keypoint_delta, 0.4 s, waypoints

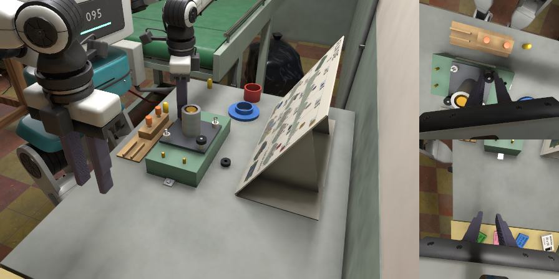R -184 390 394, 0 100 0, 92 0 -39, 35. L -65 486 764, -1 100 0, -1 0 100, 24. Base. Camera 577, 1 61 79, 100 -2 0

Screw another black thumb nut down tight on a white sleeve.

R500500500 L500500500502500512501500490 B500500500
